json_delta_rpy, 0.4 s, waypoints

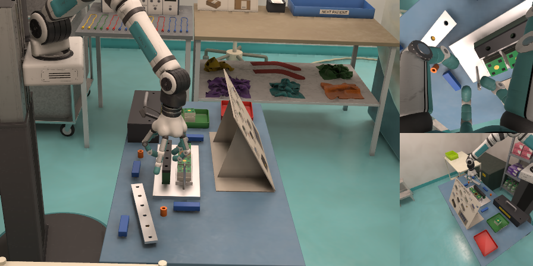R 409 -489 949, -9 1 -100, 99 -6 -9, 47, tips 0 -31 133, 112 -37 130, 19 26 133, -18 25 133, -112 -36 130. Base. Camera 204 -1991 1802, 18 87 -45, 98 -18 4

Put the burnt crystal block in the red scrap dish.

{"arm": {"position": {"x": 83.3, "y": 134.0, "z": -13.0}, "rotation": {"roll": -0.1, "pitch": 4.3, "yaw": -5.3}, "thumb": {"thumb_x": 0.0, "thumb_y": -0.4, "thumb_z": 0.0}, "index": {"index_x": 0.3, "index_y": -0.1, "index_z": -0.5}, "middle": {"middle_x": 0.0, "middle_y": -0.2, "middle_z": 0.0}, "ring": {"ring_x": 0.0, "ring_y": -0.1, "ring_z": 0.0}, "little": {"little_x": -0.1, "little_y": -0.3, "little_z": 0.0}}, "base": {"forward": 0.0, "left": -0.1, "turn_left": 0.0}}
